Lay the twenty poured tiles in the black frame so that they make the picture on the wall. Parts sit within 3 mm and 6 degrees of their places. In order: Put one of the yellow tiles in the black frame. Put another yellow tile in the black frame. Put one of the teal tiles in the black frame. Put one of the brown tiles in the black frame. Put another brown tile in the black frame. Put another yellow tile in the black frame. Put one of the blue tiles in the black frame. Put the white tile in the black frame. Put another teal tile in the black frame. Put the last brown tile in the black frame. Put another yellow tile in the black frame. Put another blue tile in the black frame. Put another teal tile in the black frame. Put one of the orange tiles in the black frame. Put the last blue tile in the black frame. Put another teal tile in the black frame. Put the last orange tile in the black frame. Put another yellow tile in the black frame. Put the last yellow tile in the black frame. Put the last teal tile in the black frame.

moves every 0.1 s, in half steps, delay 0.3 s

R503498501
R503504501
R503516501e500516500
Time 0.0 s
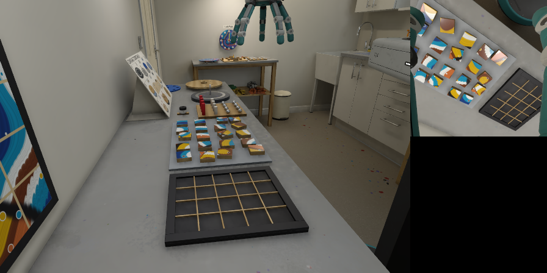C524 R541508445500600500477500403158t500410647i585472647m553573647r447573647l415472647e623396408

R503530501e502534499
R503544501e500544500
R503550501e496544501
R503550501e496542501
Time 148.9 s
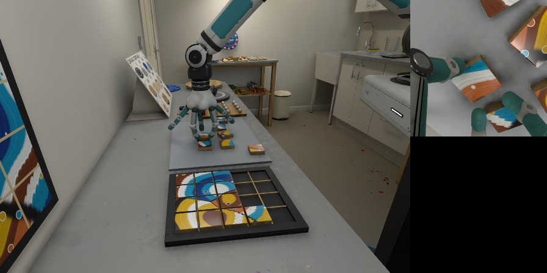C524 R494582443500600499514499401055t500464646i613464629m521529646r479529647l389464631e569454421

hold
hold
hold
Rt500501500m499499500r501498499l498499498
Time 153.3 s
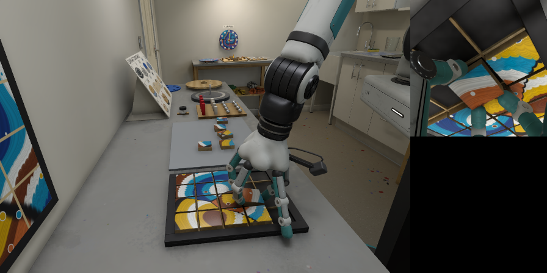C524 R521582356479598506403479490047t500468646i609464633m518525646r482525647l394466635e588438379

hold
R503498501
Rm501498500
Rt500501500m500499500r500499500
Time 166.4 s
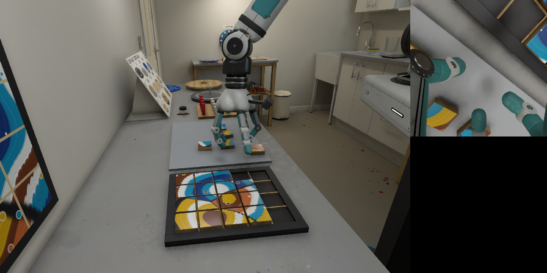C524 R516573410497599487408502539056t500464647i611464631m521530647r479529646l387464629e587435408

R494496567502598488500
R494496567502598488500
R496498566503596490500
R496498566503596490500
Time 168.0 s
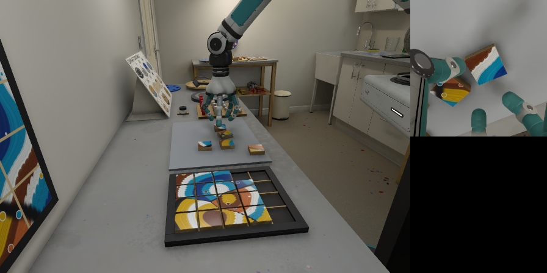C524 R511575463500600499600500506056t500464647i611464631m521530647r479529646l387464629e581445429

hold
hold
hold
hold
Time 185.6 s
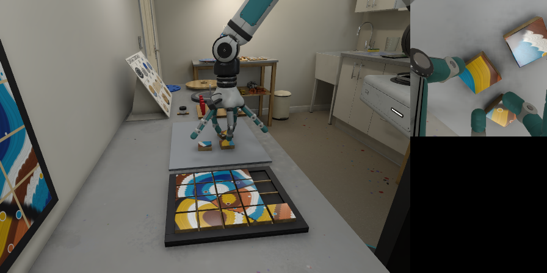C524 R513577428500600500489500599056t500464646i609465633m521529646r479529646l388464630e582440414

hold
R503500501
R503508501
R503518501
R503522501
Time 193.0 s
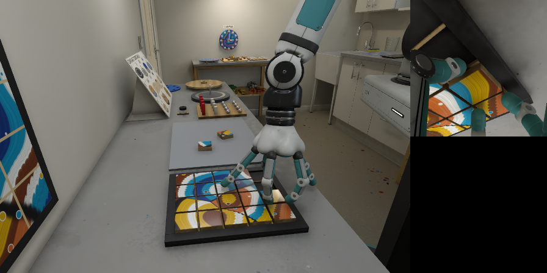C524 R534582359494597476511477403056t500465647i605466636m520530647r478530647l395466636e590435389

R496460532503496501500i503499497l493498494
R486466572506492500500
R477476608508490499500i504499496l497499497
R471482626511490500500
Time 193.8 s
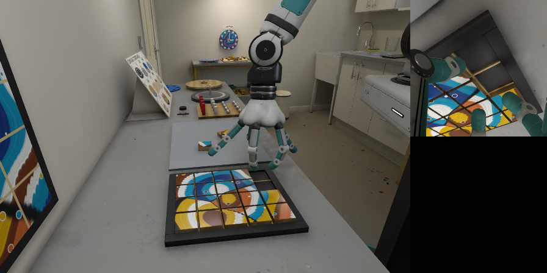C524 R528573386496598483519484403056t500464647i610465632m520530647r479530647l389464631e593431400

R472496634513486499500i504499496l499500499
R470498635513488499500
R470500630511488500500
R472504623511488500500
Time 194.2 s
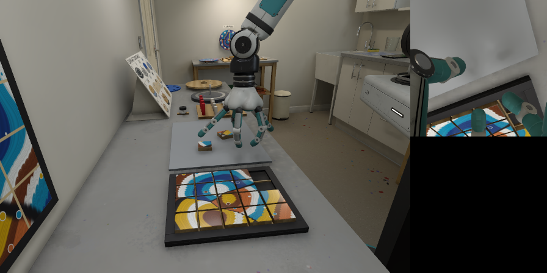C524 R522572414498600491528491404056t500464647i610464632m520530647r479529646l387463629e590434410

R478510606510490498500
R484518579508492499500
R489522548
R495520519503498501500
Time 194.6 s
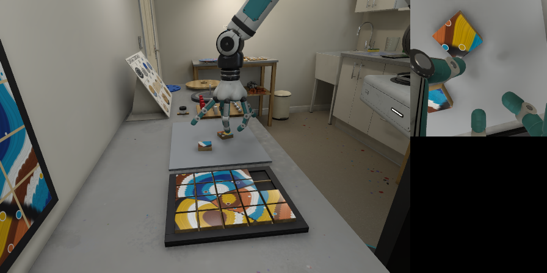C524 R515574442500600498537498407056t500464647i610464632m520530647r479529646l387463629e585439419

R500512504
R502504499
hold
hold
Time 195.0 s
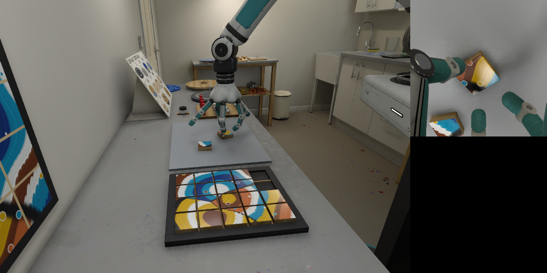C524 R514578446500600499538499408056t500464647i610464632m520530647r479529646l387463629e582442422

hold
R503510501
R503520501
R503524501502500499500
R501520502
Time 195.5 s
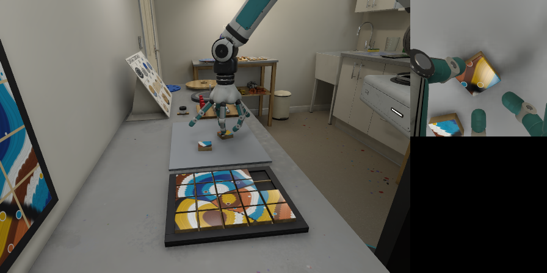C524 R514578446500600500538500408056t500464647i610464632m520530647r479529646l387463629e581443422

R502514499
R502508499
R503504501
hold
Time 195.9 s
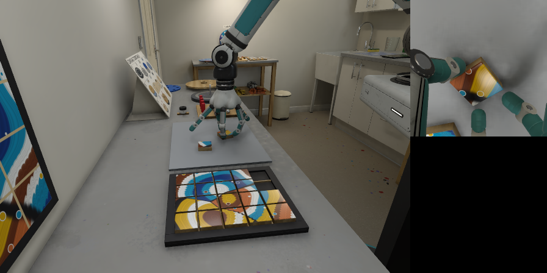C524 R514583446501600500538500408056t500464647i610464632m520530647r479529646l387463629e579445423

hold
hold
Rt500504500i502499497m498496500r502498500
Rt500506500m497495500r503496500
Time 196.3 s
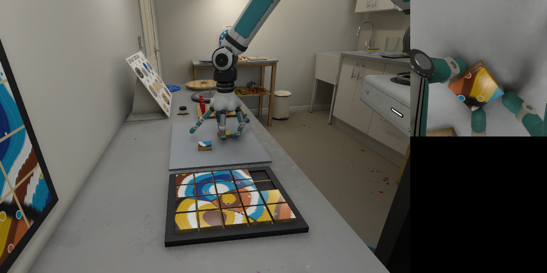C524 R514584446500600500538500408056t500464647i610464632m520530647r479529646l387463629e578445423

hold
Rt500506500m497495500r502496500
Rt500502499m499498499r500499500
Rt500503498i503499497m499497498r501499499l503501502
R502488499i502499498l504501504
R502468499i501500499m499498499l505501504
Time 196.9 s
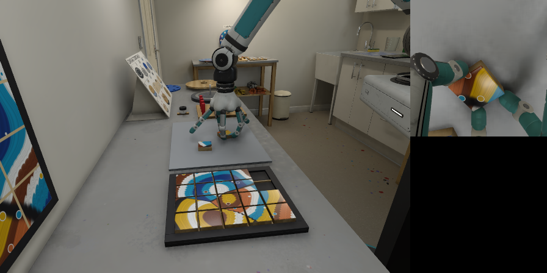C524 R514584446500600500538500408048t500469648i609465633m518526647r481527647l387463629e578445423

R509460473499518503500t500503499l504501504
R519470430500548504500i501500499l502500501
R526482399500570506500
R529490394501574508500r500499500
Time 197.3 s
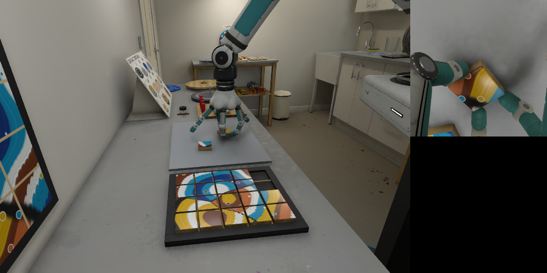C524 R514580446500600500537500407048t500469646i607465634m518526646r481527646l391464633e581442421

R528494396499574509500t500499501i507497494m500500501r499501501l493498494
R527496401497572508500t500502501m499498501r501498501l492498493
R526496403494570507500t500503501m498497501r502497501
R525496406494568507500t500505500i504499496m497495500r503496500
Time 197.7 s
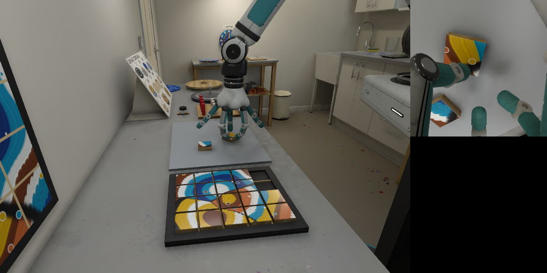C524 R519577425495600502489502401044t500472646i606466635m517524646r482526646l395465636e587435410

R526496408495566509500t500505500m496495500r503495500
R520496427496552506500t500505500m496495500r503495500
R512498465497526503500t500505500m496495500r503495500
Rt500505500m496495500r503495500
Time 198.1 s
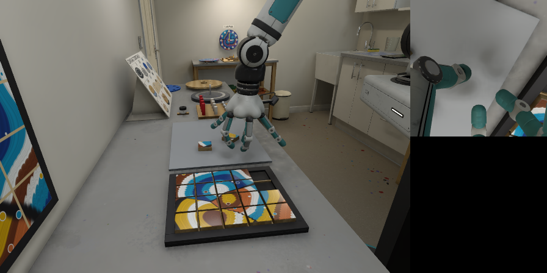C524 R524576402490599503437496422036t500476647i610464632m515520647r484523647l390464632e592432401

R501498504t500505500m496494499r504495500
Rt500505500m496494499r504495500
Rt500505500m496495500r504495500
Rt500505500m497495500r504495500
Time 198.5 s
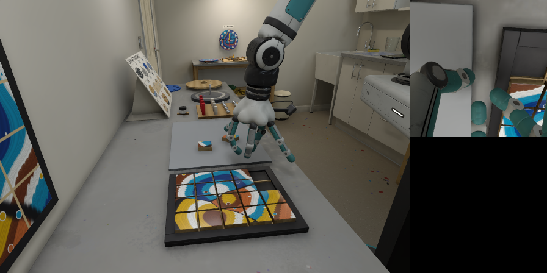C524 R526576397489599504429495430023t500482647i609465632m510515647r487517647l390464631e593431399

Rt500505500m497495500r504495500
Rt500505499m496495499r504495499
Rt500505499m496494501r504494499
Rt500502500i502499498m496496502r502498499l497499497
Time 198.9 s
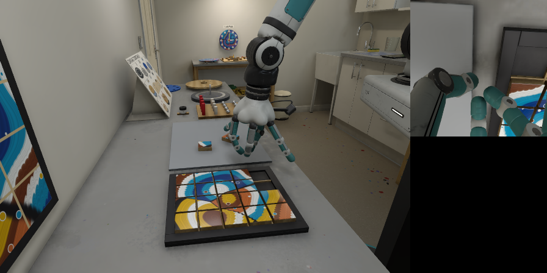C524 R526576397489599503429495430011t500487647i609465632m507510647r491513647l389464631e593431399

R505486507500504500500t500495500m503505499r499502499
R509468516499508498500t500490500m507512500r497506499
R522450543497520497500t500488500i504499496m507512498r495508499
R535438577493534494500t500488500m508512499r494510500
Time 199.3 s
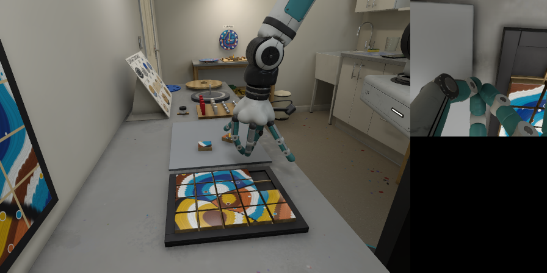C524 R526576397489599504429495430003t500492646i609465633m506506650r493509647l389464631e594431399

R543432597493544492500t500488500m507510498r493510500
R545432603494548490500t500488500i503499498m507510499r493510500
R541442591496544491500t500488501m507510500r492510501
R532454575499536492500t500492500i503499497m506508500
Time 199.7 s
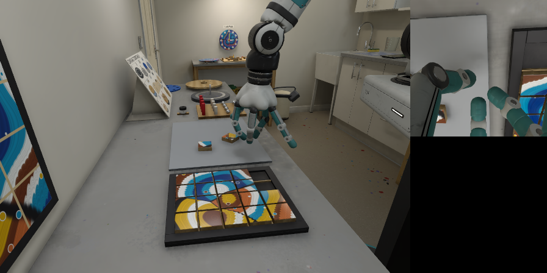C524 R532563411493600501414495448030t500476646i610465632m513518647r487518646l389464630e605426405

R523474551500524494500r496505500
R514490529500514496500
R507500512
R504500505
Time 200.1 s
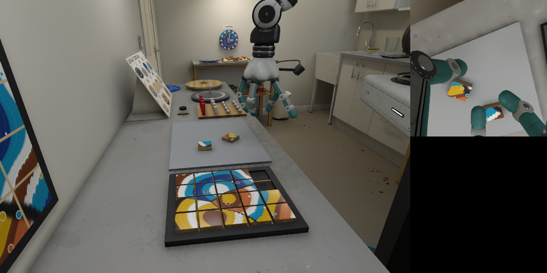C524 R539553427499600500404499473054t500465646i612464630m521528646r479528647l388464630e613423408

R503500501500500500500
hold
R501498502
R499496503500508500500
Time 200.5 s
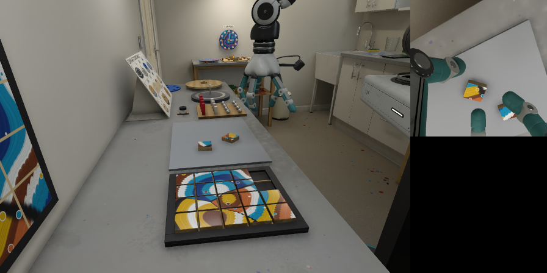C524 R540554429500600500403500475056t500464646i613463629m521529646r479529646l388464630e613423408

R495494504500520500500
R490498508500540500500
R485506510500562500500
R480516514500578500500
R476520516500586500500
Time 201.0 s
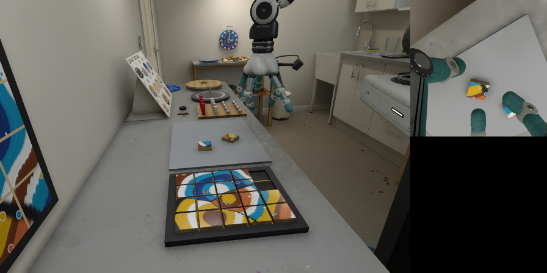C524 R538553429500600500400500491056t500464646i613463629m521529646r479529646l388464630e612424409

R476524516500590500500
R476524516501592502500
R476526516501592502500
R475526514501592502500
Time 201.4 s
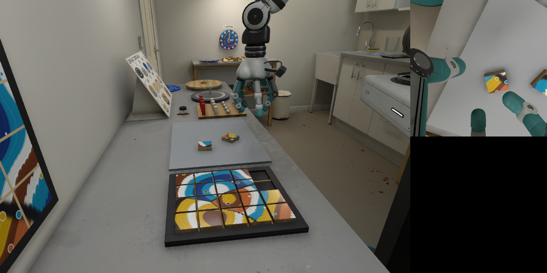C524 R533557432501600500413501550056t500464646i613463629m521529646r479529646l388464630e605426411

R475528514500592500500
R476528516500592500500
R476528516501592502500
R476530516501592502500
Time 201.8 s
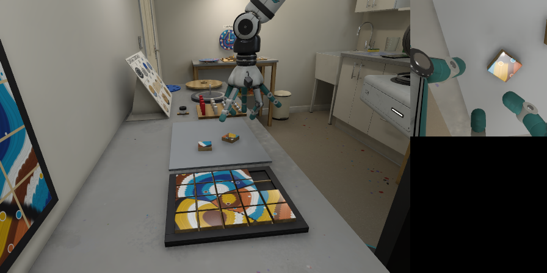C524 R527564435501600500464500593056t500464646i613463629m521529646r479529646l388464630e597430414

R477530513501588502500
R479530513500580500500
R483528511500566500500
R488528509501550502500
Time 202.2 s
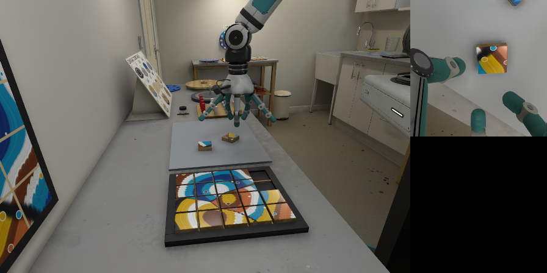C524 R522570439500600500530500596056t500464646i613463629m521529646r479529646l388464630e590435417

R496524506501530502500
R499518503501512502500
R501510502
R501502502500500500500
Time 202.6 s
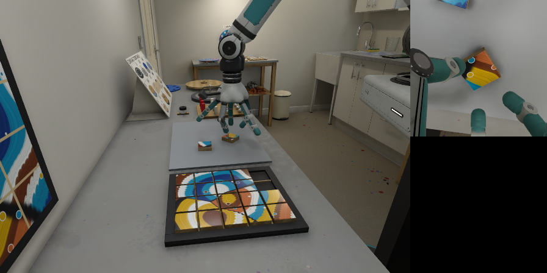C524 R519577440500600500564500577056t500464646i613463629m521529646r479529646l388464630e585439419

hold
R502498499
hold
R503504501
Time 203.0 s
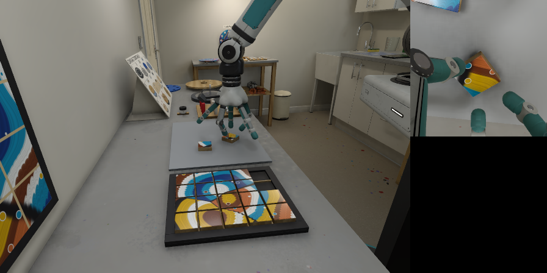C524 R518578441500600500564499577056t500464646i613463629m521529646r479529646l388464630e584440419

R503514501
R503520501498502501500
R502522499
R503518501
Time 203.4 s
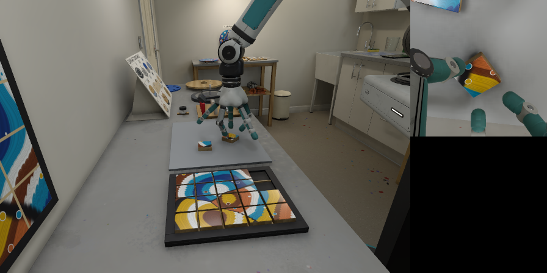C524 R519580440500600500564500577056t500464646i613463629m521529646r479529646l388464630e583440420

R503514501
hold
hold
hold
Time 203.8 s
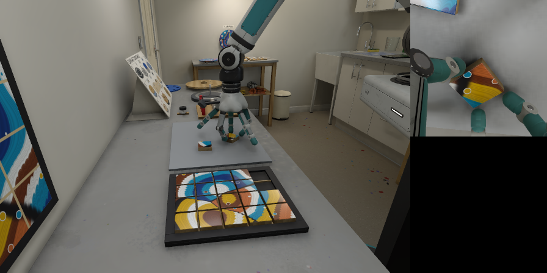C524 R519584440500600500565500576056t500464646i613463629m521529646r479529646l388464630e581442420

Rt500502500m499499500r501499500l499500499
Rt500504500m497496500r503497500
Rt500504500
Rt500504500r503497500
Rt500504500m497496500r502496500
Rt500499500m499500500r502496500
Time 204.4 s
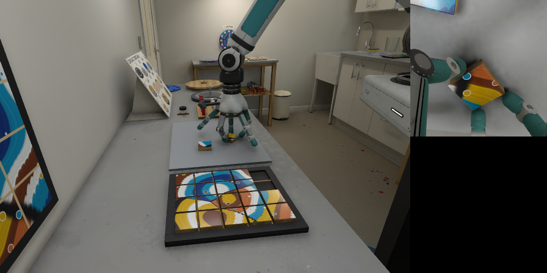C524 R519584440500600500565500576051t500467646i613463629m520527646r480527646l389464631e580443420

Rt500502499i498500501m499498499r501499499l499499499
Ri496501503
R502494499t500505499i495502504m499498499r500499499l501500500
R502476499t500504499i497501503l501501501
R502462495501490502500
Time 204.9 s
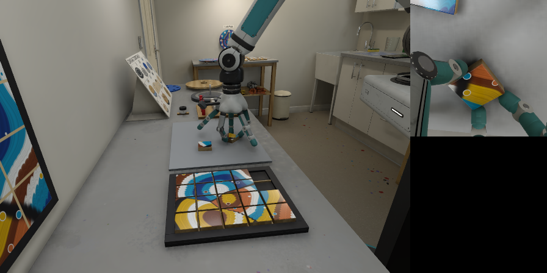C524 R519584440500600500565500576047t500468647i612464630m518525646r482525647l390464631e580443420

R506462478499462503500i498501502l504501503
R510470460496434501500
R513480447496416501500
R515486445495408504500
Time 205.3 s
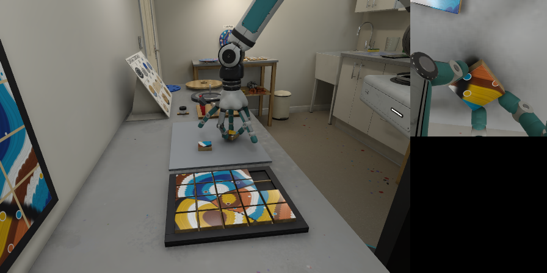C524 R519579439499600500560501580047t500469647i608465633m518526646r482526646l390465632e584439418

R514490443495404504500
R514494443495404504500
R514496443496404506500
R514494443495404509500
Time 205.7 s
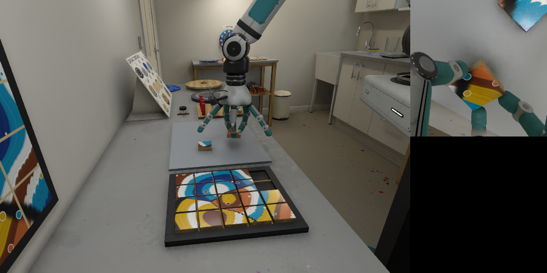C524 R521575428499600497502504600047t500469647i607466634m518526646r482526646l395465635e588435414

R514494443495404509500
R514496443495404509500
R514498443496404510500
R514496443496406510500
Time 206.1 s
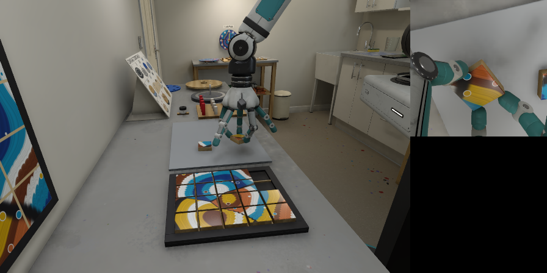C524 R524574414498600492430504571047t500469647i607466634m518526646r482526646l395465635e590433409

R516496442496406512500
R514496443497404514500
R515498445497404514500
R514498443497406514500
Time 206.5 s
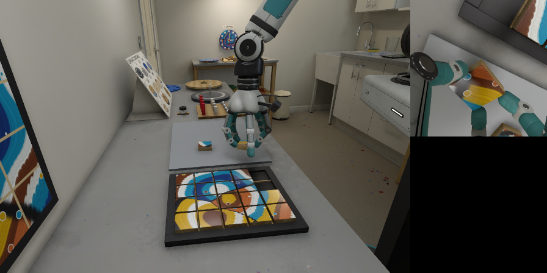C524 R526574401497599488400498509047t500469647i607466634m518526646r482526646l395465635e592432405

R514498443498406516500
R514500443498406516500i499500501m500498500r500498500
R515500445499406518500
R515500445499408518500
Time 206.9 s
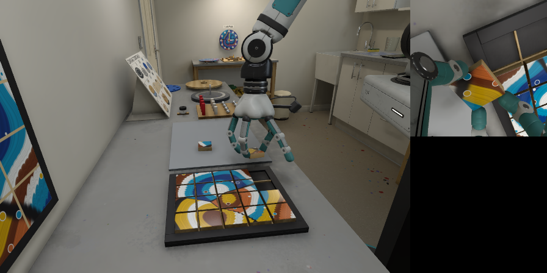C524 R528574390497599485414489450047t500469647i607466634m518526646r482526646l395465635e593431400

R513502447499412518500
R511506452498420516500
R511508463499436513500
R509510475498456512500
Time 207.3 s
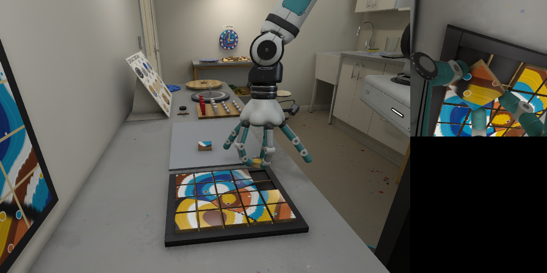C524 R531574376496598481475481405047t500469647i606466635m518526647r481526647l395465635e594431396

R506512487498476505500
R503512497
R501506502500500500500
hold
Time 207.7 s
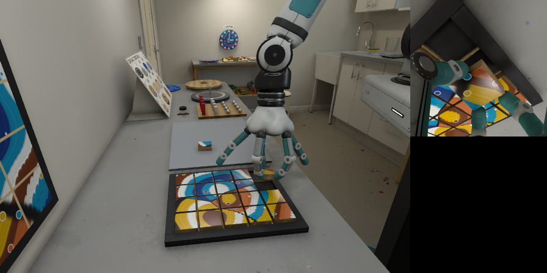C524 R533577370495598479509479403047t500469647i606466635m518526647r481526647l395465635e593432394

R503498501
hold
R503502501
R501508502
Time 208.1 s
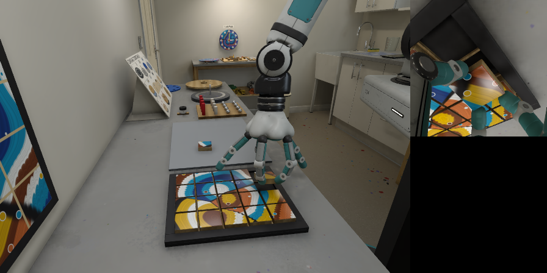C524 R532578370496598479510479403047t500469647i606466635m518526647r481526647l395465635e592433394

R501514502501502502500
R501514502
R503512501
R503506501
